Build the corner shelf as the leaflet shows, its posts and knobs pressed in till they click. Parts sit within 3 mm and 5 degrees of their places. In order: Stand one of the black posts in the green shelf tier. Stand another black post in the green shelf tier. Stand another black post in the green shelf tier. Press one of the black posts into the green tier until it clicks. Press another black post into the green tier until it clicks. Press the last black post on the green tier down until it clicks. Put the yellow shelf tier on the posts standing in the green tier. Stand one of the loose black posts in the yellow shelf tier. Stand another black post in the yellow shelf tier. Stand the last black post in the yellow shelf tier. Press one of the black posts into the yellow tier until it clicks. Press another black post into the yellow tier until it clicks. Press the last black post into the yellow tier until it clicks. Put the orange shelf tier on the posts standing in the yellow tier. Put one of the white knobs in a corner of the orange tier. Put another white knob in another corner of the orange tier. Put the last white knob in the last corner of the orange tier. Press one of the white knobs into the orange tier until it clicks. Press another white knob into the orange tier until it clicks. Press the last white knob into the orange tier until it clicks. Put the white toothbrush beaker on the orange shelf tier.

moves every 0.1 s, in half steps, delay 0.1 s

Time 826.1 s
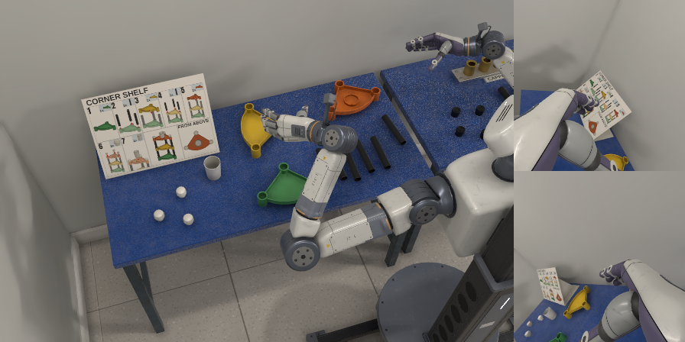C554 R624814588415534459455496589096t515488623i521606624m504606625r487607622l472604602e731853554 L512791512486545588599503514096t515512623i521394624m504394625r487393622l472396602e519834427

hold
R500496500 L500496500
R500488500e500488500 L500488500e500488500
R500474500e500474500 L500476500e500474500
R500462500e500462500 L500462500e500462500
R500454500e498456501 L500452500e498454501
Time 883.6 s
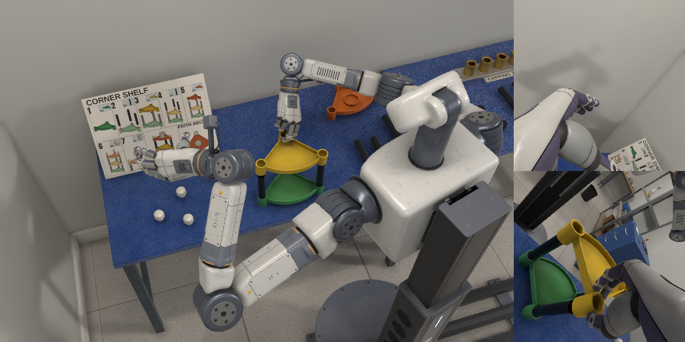C554 R513847538469594485521491403026t514526624i524567626m506568625r490543556l478542551e595806544 L438749452462545581591503541096t515512623i521394624m504394625r487393622l472396602e469792371

R498512499498500492500
R498514499499500490500
R498514499498500492500
R497514501
R500518500
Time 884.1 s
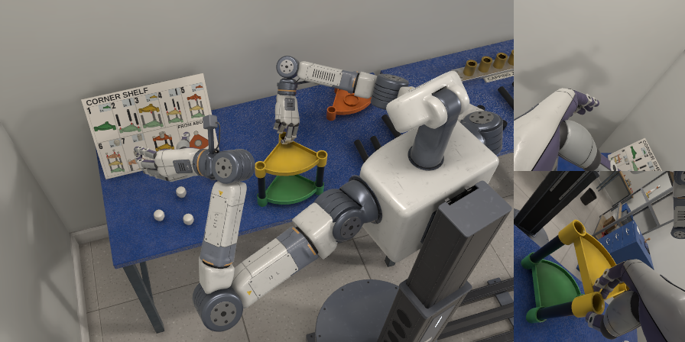C554 R513850538474595484520489403026t515526624i524567626m506567625r490543556l478542551e591806541 L438749452462545581591503541096t515512623i521394624m504394625r487393622l472396602e469793371

R500522500
R500522500
R500516500
R500508500
R500502500
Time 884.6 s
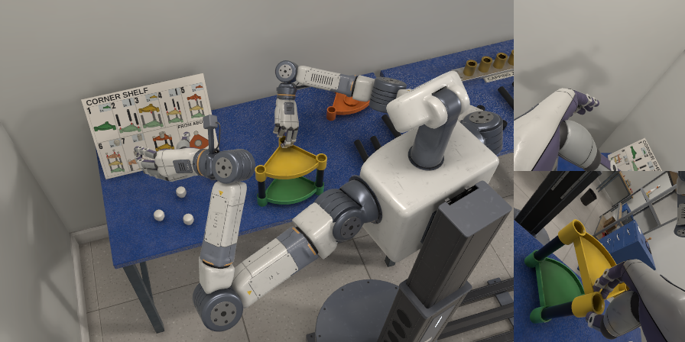C554 R512855538475595483521488403026t515526624i524567626m506567625r490543556l478542551e590807540 L438749452462545581591503541096t515512623i521394624m504394625r487393622l472396602e469792371

hold
hold
R500500500t502514497i499492498m500493498
Rt499500500i500499500m500499500
Rt500498500i500502500m500502500
Rt500497500i500504500m500504500
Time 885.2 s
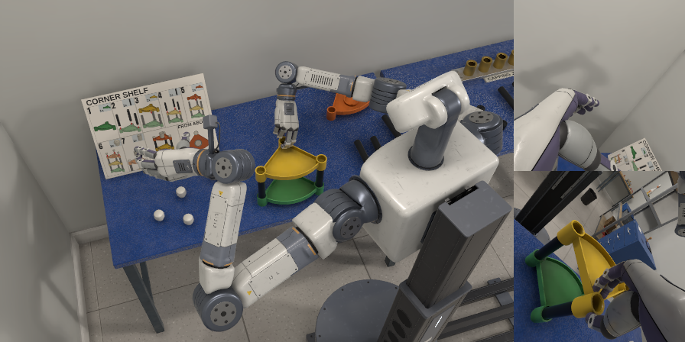C554 R512856538475595483520488403029t515524625i525568626m506568626r490543556l478542551e590807540 L438749452462545581591503541096t515512623i521394624m504394625r487393622l472396602e469793371

Rt501491499i499511499m500510499r500499502l500499502
R500500500t500487499i499513499m500513499r500497503l500498504
Rt500491500i499509500m500508500r500498506l500499503
Rt500497500i500503500r500499503l501498503
Rr500500502l501498503
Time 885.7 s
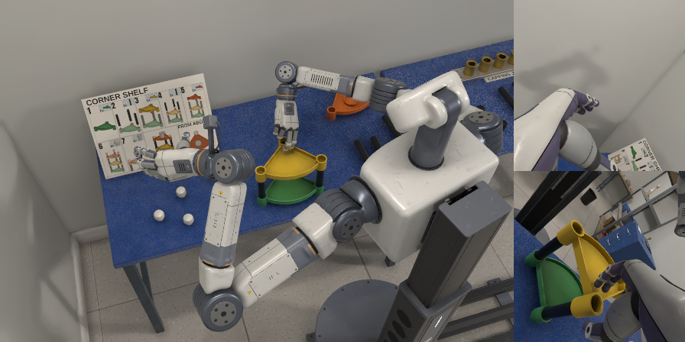C554 R512856538475595483520488403055t515512624i524581626m506581625r490540561l478540555e590807540 L438749452462545581591503541096t515512623i521394624m504394625r487393622l472396602e469793371

Rr500500502l501499503
hold
Rr500500502
Rr500500502l500500501
Rr500500502l500500501
R500496500r500500502
R502486501l500501501
R508468503500504500500
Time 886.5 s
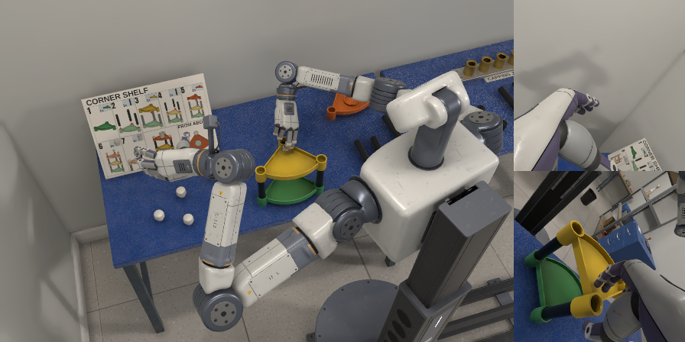C554 R512855538475595483520488403054t515512624i524581625m506581625r490540565l479539559e590807540 L438749452462545581591503541096t515512623i521394624m504394625r487393622l472396602e469793371

R517452506500508500500
R539452510502518501500t500506501i500495500m500495500e572502540
R568464516504532500500
R596484520504546500500i500495500m500495500
R615506520503556502500t500500499i500499500m501500500
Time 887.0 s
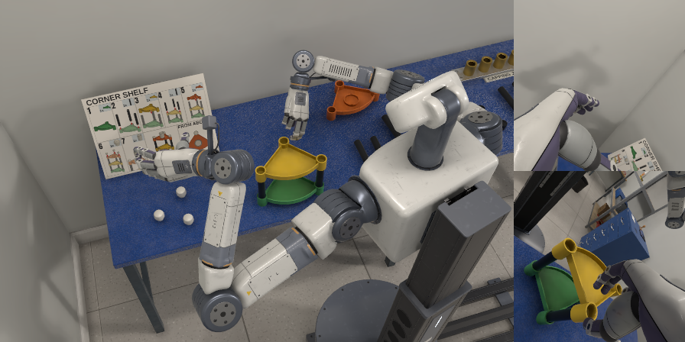C554 R523845541472596491503491400044t515517625i524576625m506577625r490540566l478539560e605808548 L438749452462545581591503541096t515512623i521394624m504394625r487393622l472396602e469793371

R623524518505562503500t500507498i500496499m500496499r500500499l500500499
R622538512506564501500t500502500i500498500m500498500r500500501l501500500
R615550508506562501500t500509499i499495499m500495499r500500499l501500499e674514474
R610562505506562501500t500498500i500501500m500501500r500500501l500500501
R603572505506562501500t500498500i500501500m500500501
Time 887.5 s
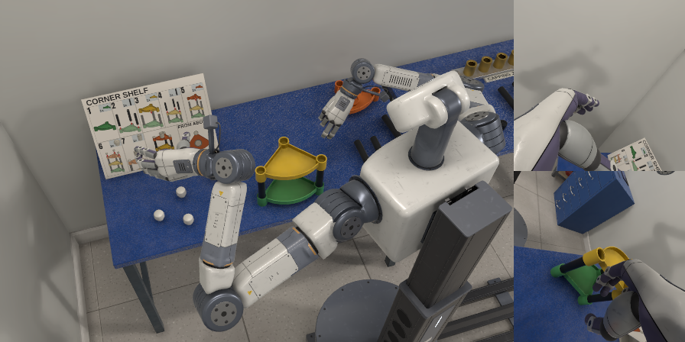C554 R554854546471595513449496414033t515524624i523572625m506572624r490540566l479539559e651817548 L438749452462545581591503541096t515512623i521394624m504394625r487393622l472396602e469793371

R597578504506562501500m500501501
R591584505506562501500
R588588506506562501500
R577586505506554501500
R562578503506544501500
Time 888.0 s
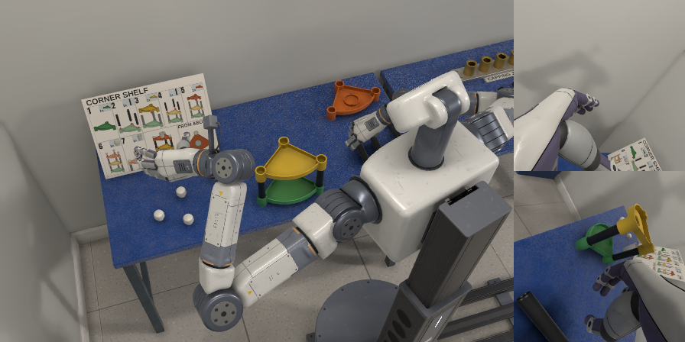C554 R579876548483594531411499455038t515521624i524573625m506573625r490540566l478539560e684815533 L438749452462544581591503541096t515512623i521394624m504394625r487393622l472396602e469793371

R543564503504532500500
R522544502503518499500
R508524503
hold
R500502500500500500500
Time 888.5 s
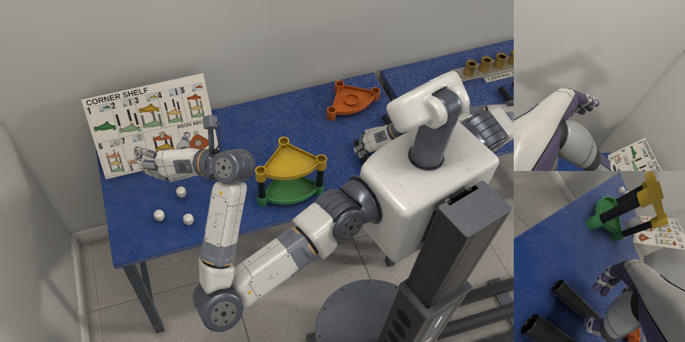C554 R587888549489593536404500473038t515521624i524573625m506573625r490540566l478539560e691817525 L438749452462545581591503541096t515512623i521394624m504394625r487393622l472396602e469793371

hold
hold
R500512504
R498526511
R497540517
R495546520t500504501i500496501m500495500
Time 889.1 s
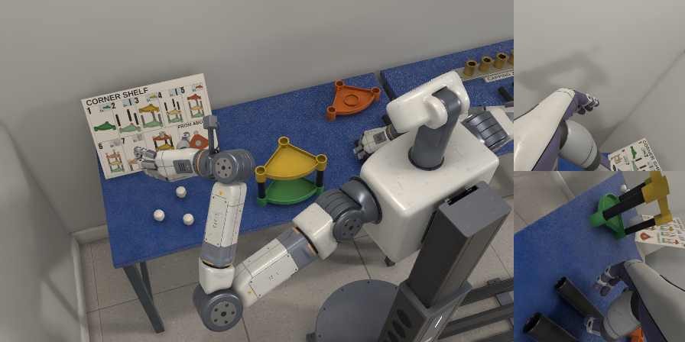C554 R587891550489593536404500473038t515521624i524573625m506573625r490540566l478539560e690818525 L438749452462545581591503541096t515512623i521394624m504394625r487393622l472396602e469793371

R495538516
R496524510t500504500i500495500m500495500
R500510504t500505500i500493500m500495500
Rt500505500i500493500m500495500
Ri500494500m500495500
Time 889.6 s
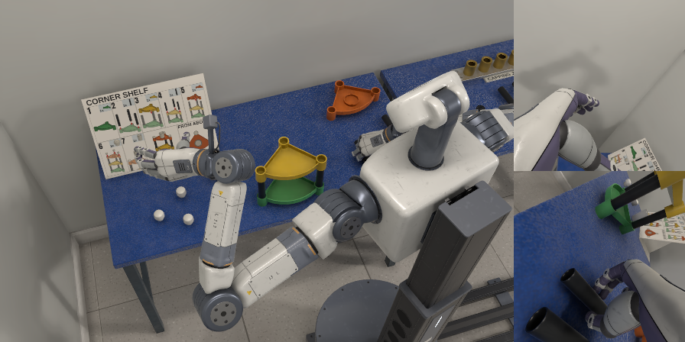C554 R586898553489593536404500473025t516527625i524566626m506566626r490540566l478539560e687822526 L438749452462545581591503541096t515512623i521394624m504394625r487393622l472396602e469792371

Rt499500500i500498500m500494500
Rt500506499i500496499m500498499r500500499l501500499
R500498500t501515495i499493497m500495497r500500497l501500497
R500490500t502523492i498490496m499492495
R500478500t502523493i498489497m499491496r500500497l500500497
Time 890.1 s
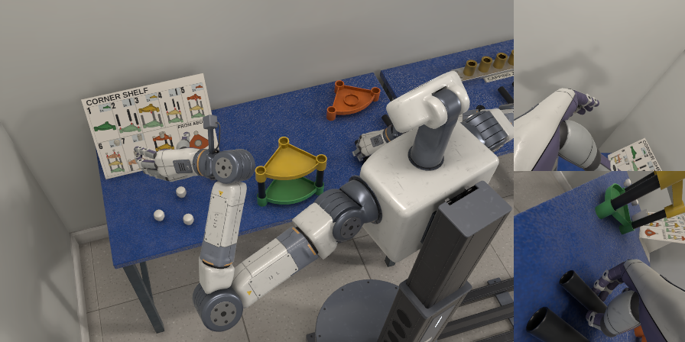C554 R586898553489593536404500473020t515528624i524563625m506563625r490540565l479539558e687822526 L438749452462545581591503541096t515512623i521394624m504394625r487393622l472396602e469793371

R495462497497502501500t502521493i498488496m499490496r500500497
R486446492492506502500r500500497l501500498
R469426481483510504500r500500497l501501498
R456412473475514506500r500500497l500501498
R443410467469516509500
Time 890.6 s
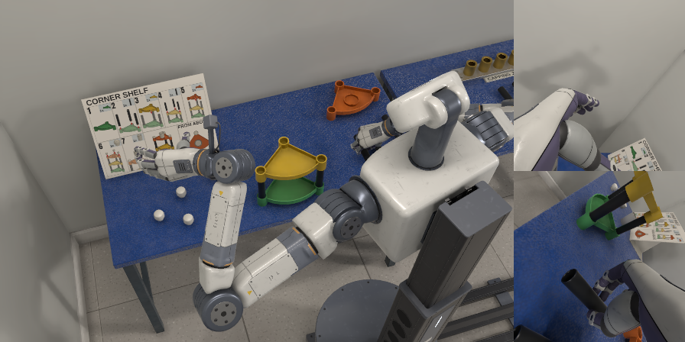C554 R582884550489595529403496478019t515529624i523563625m505563625r491540560l479540555e688819527 L438749452462545581591503541096t515512623i521394624m504394625r487393622l472396602e469793371

R435412464466518509500r500501497l500500498
R428414465463520510500
R422412466460522511500
R421416467459522510500r499501499l500501499
R422422470460520511500
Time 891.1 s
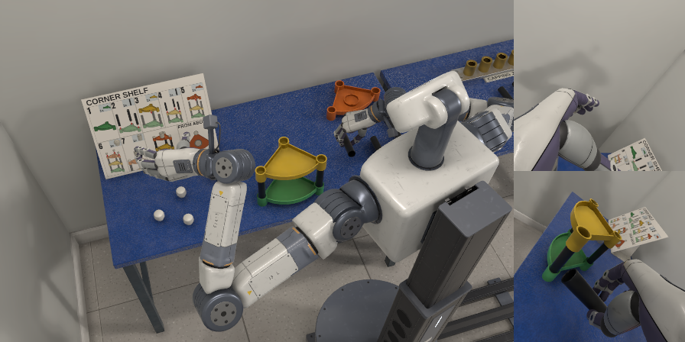C554 R563861539483599499401483499019t515529624i523563625m505563625r491541557l479540552e678824532 L438749452462545581591503541096t515512623i521394624m504394625r487393622l472396602e469792371

R416422469460522511500
R411424468458522511500r500502499l500501499
R412430471458522511500
R412436471458522511500
R408438471458524511500
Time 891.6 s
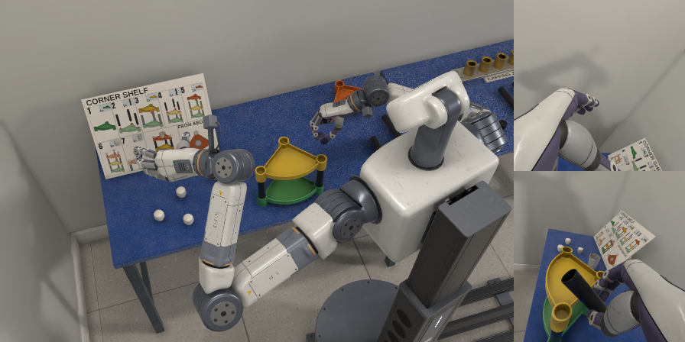C554 R540841530471590468406479526019t515529624i523563625m505563625r490543556l478542551e657832536 L438749452462545581591503541096t515512623i521394624m504394625r487393622l472396602e469792371

R402442468455526512500
R401450466455526512500
R402460465455524512500
R399472458455526512500
R399488454455526512500e417530451
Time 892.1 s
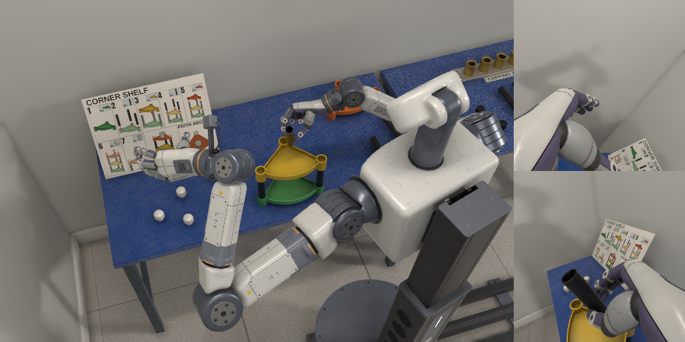C554 R514827521453568443416486553019t515529624i523563625m505563625r490543556l478542551e632839533 L438749452462545581591503541096t515512623i521394624m504394625r487393622l472396602e469792371

R411504454458524511500e442518464
R429514458466520509500e464510475
R455518470477514507500e480512476
R474516481485508505500
R489512491
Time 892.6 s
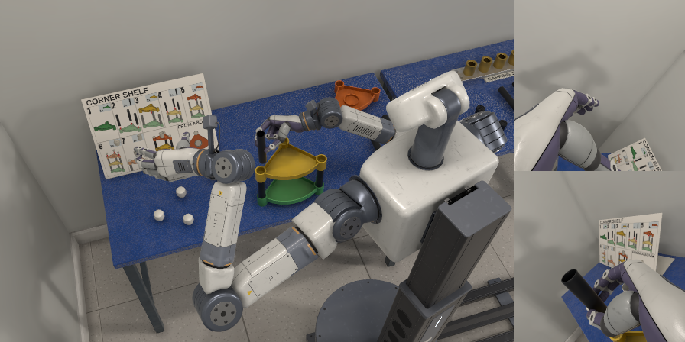C554 R495828510438545435427499569019t515529624i523563625m505563625r490543556l478542551e618844524 L438749452462545581591503541096t515512623i521394624m504394625r487393622l472396602e469792371

hold
hold
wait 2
R502508501
R501516503498500499500
R499526502
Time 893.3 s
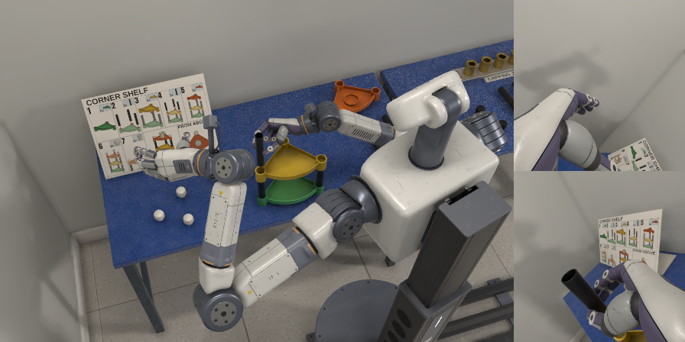C554 R494829509437543435428500569019t515529624i523563625m505563625r490543556l478542551e617845521 L438749452462545581591503541096t515512623i521394624m504394625r487393622l472396602e469792371

R499532502497500501500
R500532500
R500528500
R500522500
R500518500
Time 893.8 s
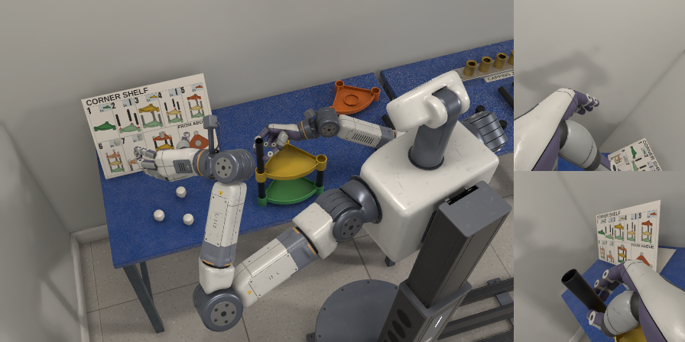C554 R494837510437542434428501569019t515529624i523563625m505563625r490543556l478542551e619847520 L438749452462545581591503541096t515512623i521394624m504394625r487393622l472396602e469793371

R500512500
R500508500
R500504500
R500502500
hold
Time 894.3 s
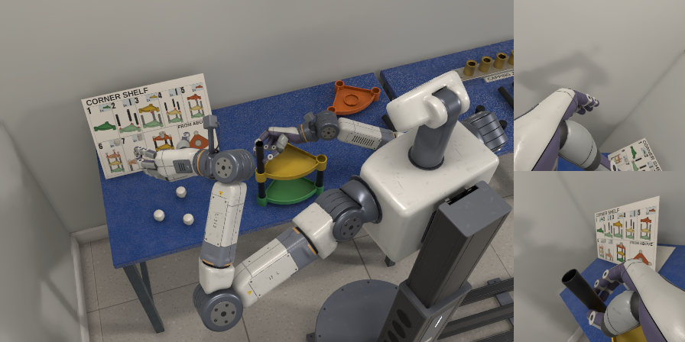C554 R494840510437542435428501569019t515529624i523563625m505563625r490543556l478542551e620848519 L438749452462545581591503541096t515512623i521394624m504394625r487393622l472396602e469792371

hold
R500506500
R500512500
R500514500
R500512500t502516495i499491497m500493497
Rt501505499i500497499m500498499
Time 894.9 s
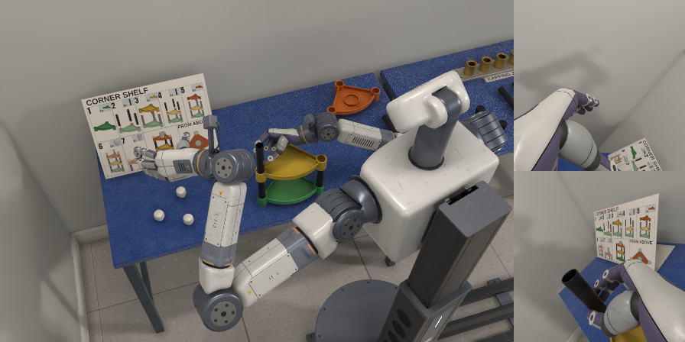C554 R494842510437542435428501569019t515529624i523563625m505563625r490543556l478542551e621848518 L438749452462545581591503541096t515512623i521394624m504394625r487393622l472396602e469792371

Rt500499500i500501500m500501500
Rt500497500i500503500m500503500
Rt500496500i500505500m500505500
Rt500492500i500510500m500509500r500498504l500498503
Rt500494500i500507500m500507500r500499503l500499503
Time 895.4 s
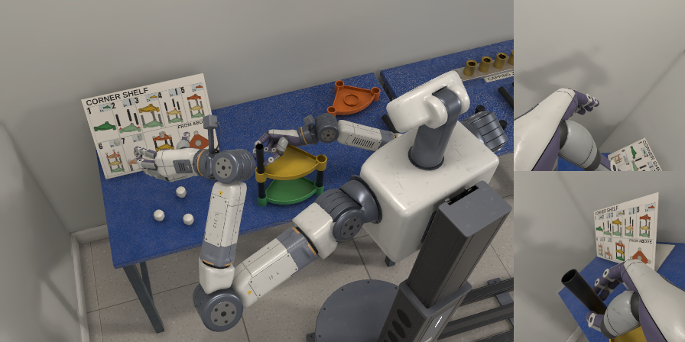C554 R494843510437542435428501569026t515526624i524567626m506567625r490543556l478542551e621848518 L438749452462545581591503541096t515512623i521394624m504394625r487393622l472396602e469792371

Rr500498507l501498506
Rm501501500r500499504l500499503
Rl500500503
Rr500500502l500500502
hold
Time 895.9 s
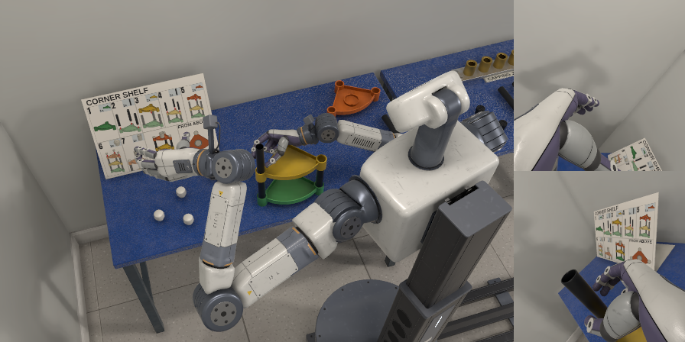C554 R494843510437542435428501569039t515520624i524573626m507573625r490541563l478540557e621848518 L438749452462545581591503541096t515512623i521394624m504394625r487393622l472396602e469792371

R502500501r500500502
R507496507r500500502l501500501
R516492517
R534486533507498497500r500499501
R554484545515492495500l500499501
R576486556528484494500
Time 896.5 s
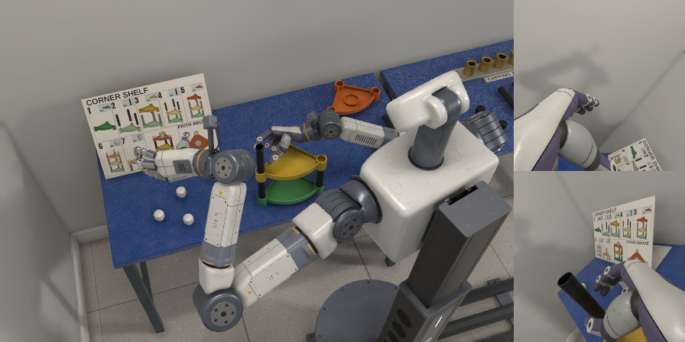C554 R497841513438544435428500569039t515520624i524573626m507573625r490541566l479540559e624847521 L438749452462545581591503541096t515512623i521394624m504394625r487393622l472396602e469793371

R592494560539478491500
R608500560548474487500
R618508557553472486500
R619514551553472486500
R616520544551472487500
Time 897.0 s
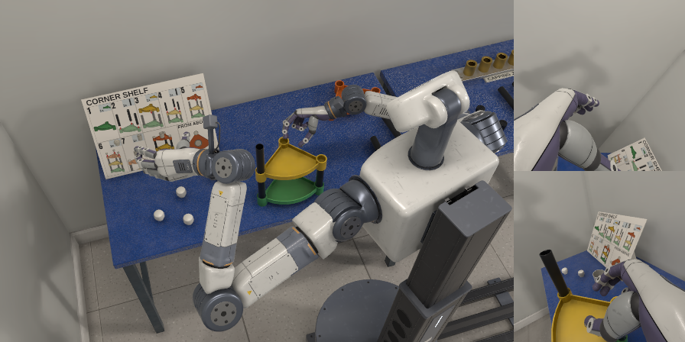C554 R523841529455571446416485551039t515520624i524573626m507573625r490540566l478539560e646833538 L438749452462545581591503541096t515512623i521394624m504394625r487393622l472396602e469793371

R613526535547474485500
R611534529547474485500
R609544525546474486500
R610552524545474488500
R608558523545476488500
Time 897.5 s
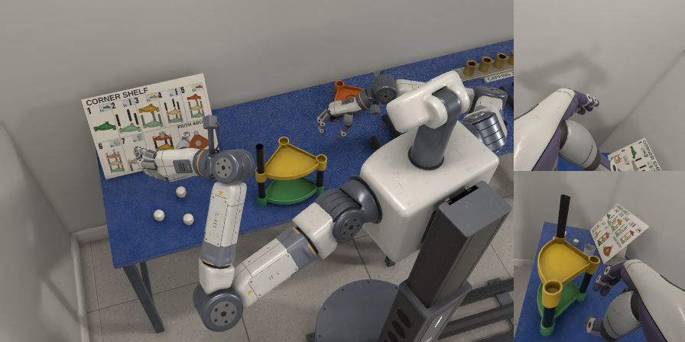C554 R554850539475593475404480522039t515520624i524573626m507573625r490540566l478539560e671819540 L438749452462545581591503541096t515512623i521394624m504394625r487393622l472396602e469793371

R605564521545476488500
R604574522546476486500
R603578524543476487500
R601582523543476487500
R594580523540478489500
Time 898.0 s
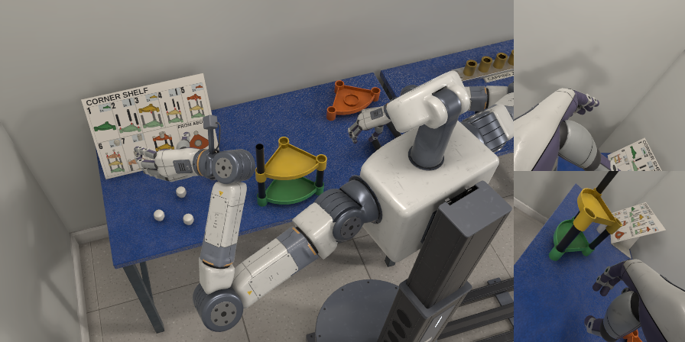C554 R582868546487599510401488493039t515520624i524573626m507573625r490540566l478539560e691807532 L438749452462545581591503541096t515512623i521394624m504394625r487393622l472396602e469793371

R577576520534482491500
R562570517527486491500
R537552509517490496500
R518532504508496498500
R505514503
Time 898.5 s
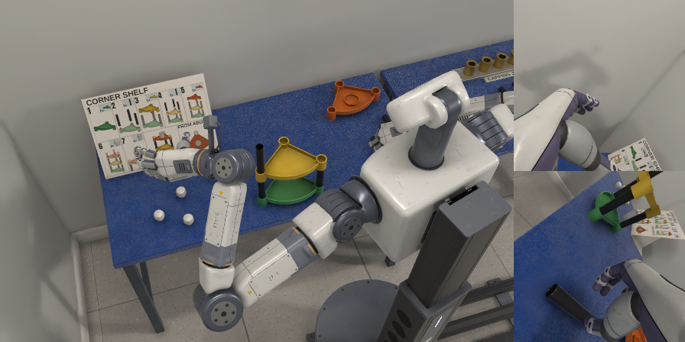C554 R601886552490593535403499476039t515520624i524573626m507573625r490540566l479539560e698802526 L438749452462545581591503541096t515512623i521394624m504394625r487393622l472396602e469793371

R500504500
hold
R500500500
R499502502
R499512506
R496524510
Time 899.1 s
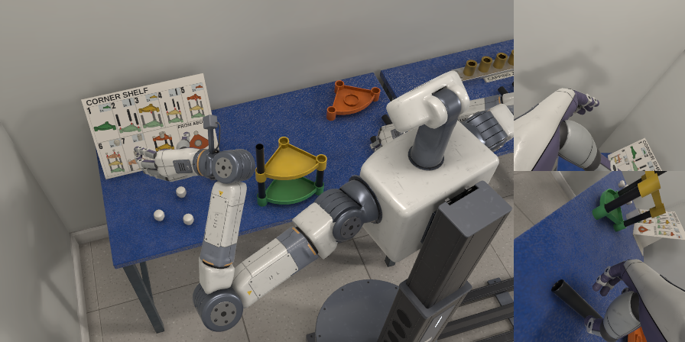C554 R601888552491593537403500476039t515520624i524573626m507573625r490540566l478539560e698803526 L438749452462545581591503541096t515512623i521394624m504394625r487393622l472396602e469792371

R497540517
R496546518t500505500i500495500m500495500
R497538517
R496524510i500494500m500495500
R500510504t500504500i500494500m500495500
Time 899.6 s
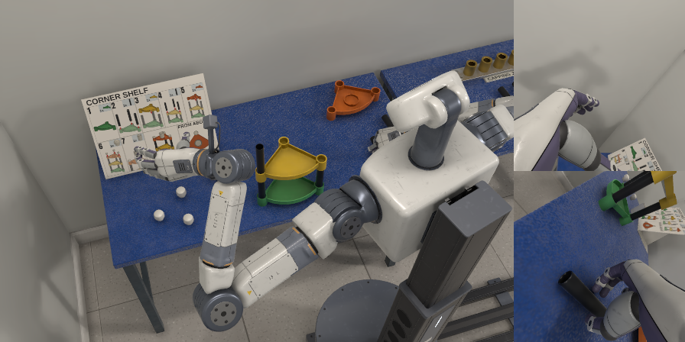C554 R600897556491593536403500476032t515523624i524570626m507570625r490540566l479539560e694808528 L438749452462545581591503541096t515512623i521394624m504394625r487393622l472396602e469792371

Ri500494500m500495500
Rt500504500i500494500m500495500
Rt500504500i500494500m500495500
Rt500501500i500498500m500499500
R500498500t501509498i499495498m500497498r500501499l500501499
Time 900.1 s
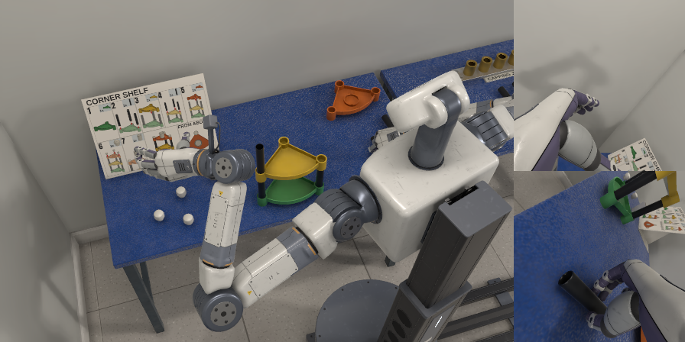C554 R600898557491593536403500476022t515526625i524563626m507563626r490540566l478539560e694809528 L438749452462545581591503541096t515512623i521394624m504394625r487393622l472396602e469792371

R500492500t502517495i498492497m499494497r500500497l501500497
R498480499t502523493i498489496m499491496l501500497
R494460499494502501500t502521493r500500497l501501497
R489442498489506503500t503521493i498487496m500490496r500500497l501501497
R477424495477512507500r500500497
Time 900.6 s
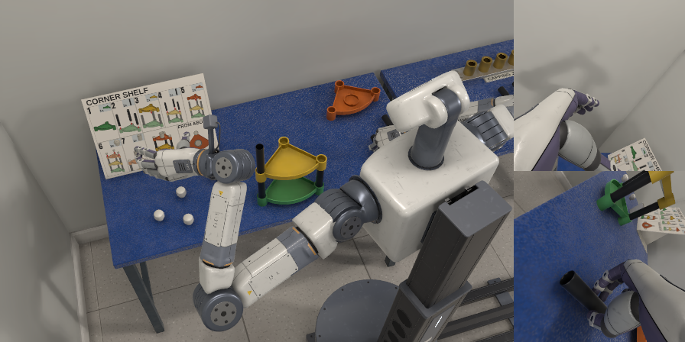C554 R600894556491593535403499477019t514528624i524562626m506562625r490540563l479539557e695807528 L438749452462545581591503541096t515512623i521394624m504394625r487393622l472396602e469793371

R462414488465518511500r500500497l500500498
R451406484454524514500
R444406480448528512500r500501497l500500498
R439408476447528514500e483494520
R436410474446528516500
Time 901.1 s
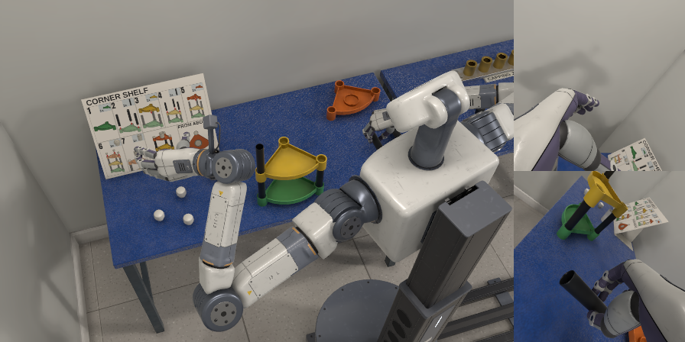C554 R590872552486599506401486497019t514529624i524562626m507562625r491540559l479540553e695801531 L438749452462545581591503541096t515512623i521394624m504394625r487393622l472396602e469793371

R436416470447528514500r499501499l500501499
R439424469449526513500
R437426465450526516500
R433428460448528515500r500501499l500501499
R429432456447528514500
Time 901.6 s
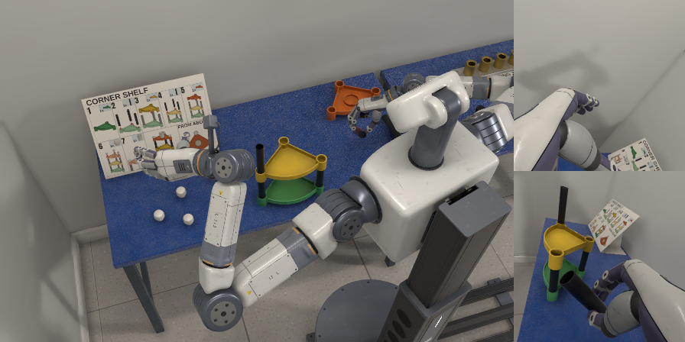C554 R573850542470589465407480530019t514529624i524562626m507562625r490541557l478541552e690803535 L438749452462545581591503541096t515512623i521394624m504394625r487393622l472396602e469792371

R426436452447528514500
R423442445446528516500
R424450441447528514500
R434464443452526513500
R445478452460522511500
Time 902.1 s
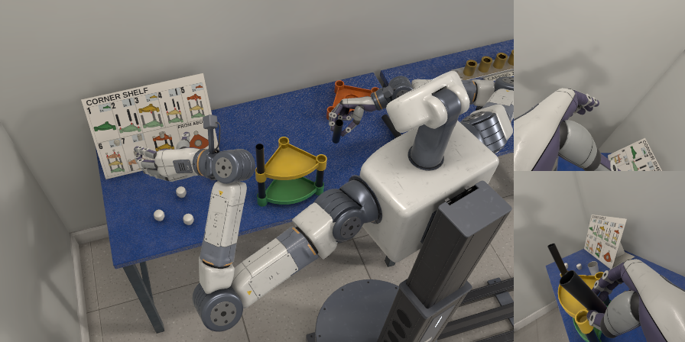C554 R552833528448560439420490559019t514529624i524562626m507562625r490542556l478542551e680811539 L438749452462545581591503541096t515512623i521394624m504394625r487393622l472396602e469792371

R463492465474514507500
R479500477483508504500
R492500490493504503500
hold
R500500500500502500500
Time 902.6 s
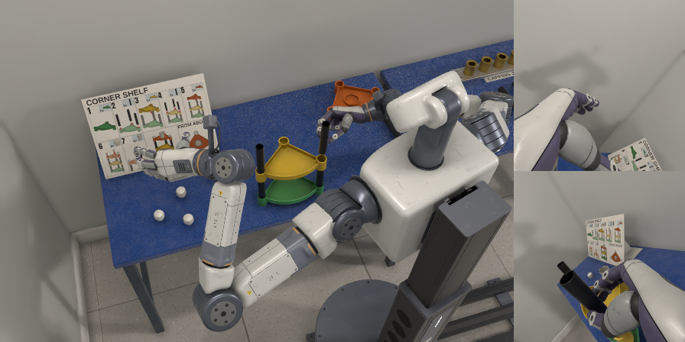C554 R543829520437543435428500569019t514529624i524562626m507562625r490542556l478542551e673822536 L438749452462545581591503541096t515512623i521394624m504394625r487393622l472396602e469792371

hold
hold
R499510502498500499500
R499518502496500500500
R498526503494500499500
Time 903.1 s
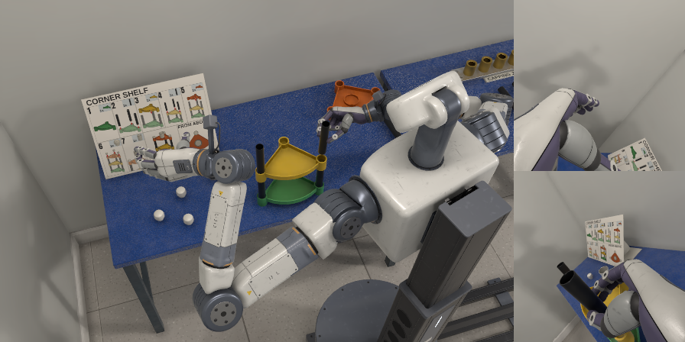C554 R543830520437543435429500570019t514529624i524562626m507562625r490542556l478542551e673823536 L438749452462545581591503541096t515512623i521394624m504394625r487393622l472396602e469793371

R499530502494500499500
R499532502
R500528500e500498500
R500522500e499498502
R499516502
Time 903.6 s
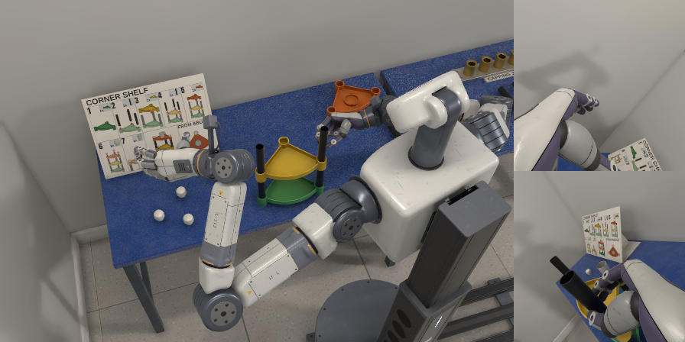C554 R543837520437540434429504570019t514529624i524562626m507562625r490542556l478542551e673824535 L438749452462545581591503541096t515512623i521394624m504394625r487393622l472396602e469792371

R500514500
R500510500
hold
hold
hold
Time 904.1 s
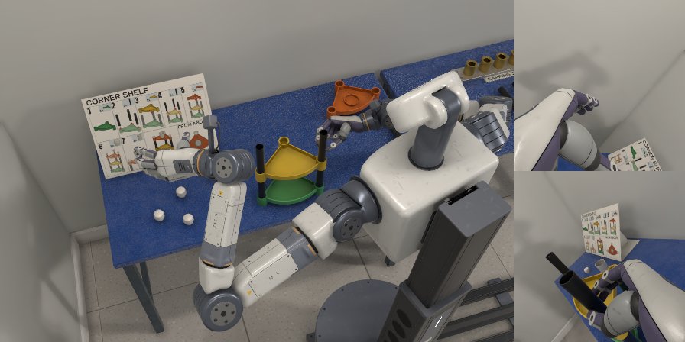C554 R543840520437540434429503570019t514529624i524562626m507562625r490542556l478542551e673824535 L438749452462545581591503541096t515512623i521394624m504394625r487393622l472396602e469793371

R500506500
R500514500
R500516500
R500512500t503516496i499490497m499493498r500501500
Rt501505499i500496499m500498499
Rt500499500i500501500m500501500r500499500
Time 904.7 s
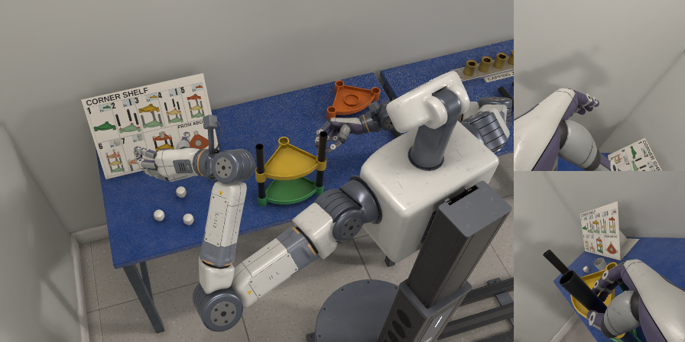C554 R543843520437540434429503570019t515528624i524562626m507562625r490542556l478542551e673825534 L438749452462545581591503541096t515512623i521394624m504394625r487393622l472396602e469793371

Rt500497500i499503500m500503500r500499500
Rt500496500i499505500m500505500
Rt500491500i499512499m500510500r500499504l500498504
Rt500495500i500509499m500508500l500499503
Ri500505499r500499507l501498506
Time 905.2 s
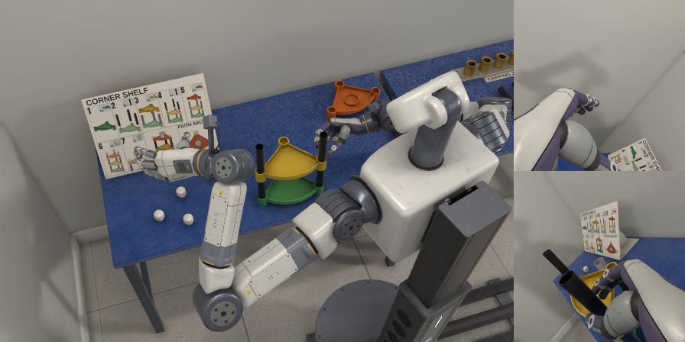C554 R543843520437540434429503570032t515522624i523569626m507569625r490541557l478541552e673825534 L438749452462545581591503541096t515512623i521394624m504394625r487393622l472396602e469793371

hold
Rr500500504l500500503
Ri500499500l500500502
Rr500500502l500500502
hold
R504498505
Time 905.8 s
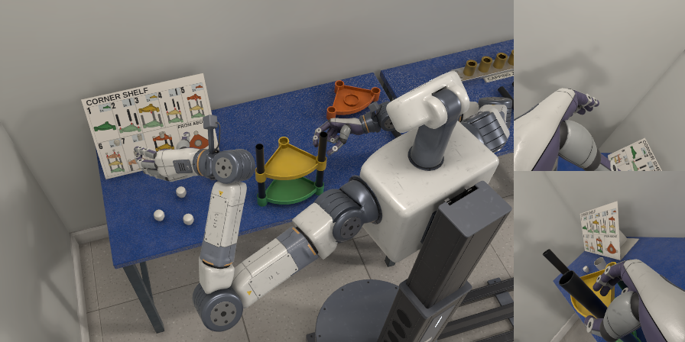C554 R543843520437540434429503570039t515520624i523573625m507574625r490540565l479539559e673825534 L438749452462545581591503541096t515512623i521394624m504394625r487393622l472396602e469793371

R513492513501498498500
R529484530506496499500
R544480546513494498500
R557482559522488495500
R566484567533480492500
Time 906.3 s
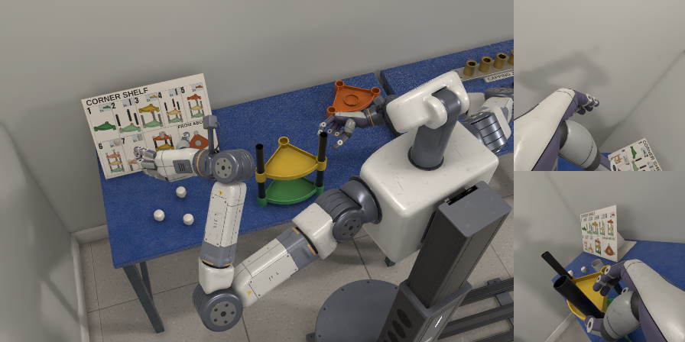C554 R548841526439544434427501568038t515520624i523573625m507574625r490540566l479539559e678816538 L438749452462545581591503541096t515512623i521394624m504394625r487393622l472396602e469793371

R577492574545474492500
R583500575550470491500
R583510571550470491500
R579516566550470491500
R579526563549470490500
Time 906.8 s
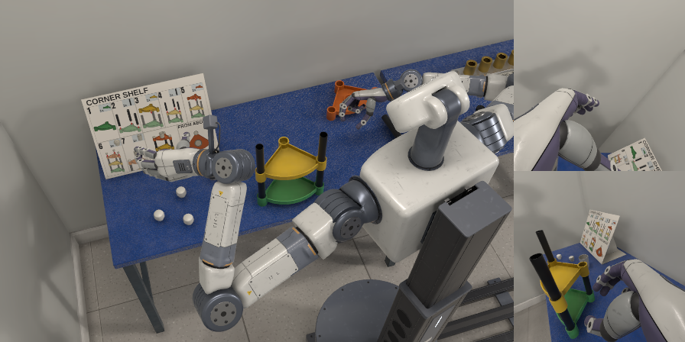C554 R569840545457571445414485548038t515520624i523573625m507574625r490540566l479539559e689803536 L438749452462545581591503541096t515512623i521394624m504394625r487393622l472396602e469793371

R580532561550472491500
R583544559553470491500
R584550557553470491500
R580558552551470490500
R576562548551470490500
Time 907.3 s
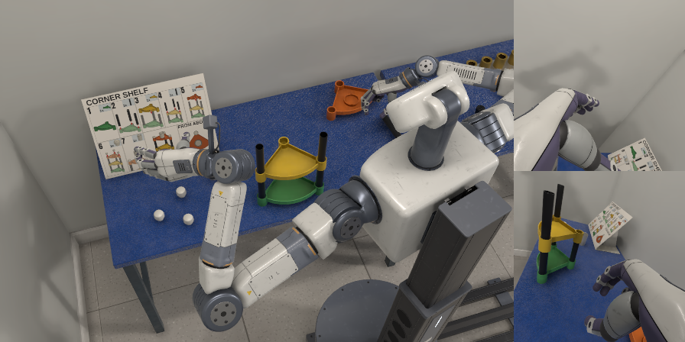C554 R591851562474593474404478514038t515520624i523573625m507574625r490540566l479539559e695798532 L438749452462545581591503541096t515512623i521394624m504394625r487393622l472396602e469793371

R574574544554468489500
R573580541554470489500
R567588532551470490500
R557590526549472490500
R543588518542476493500
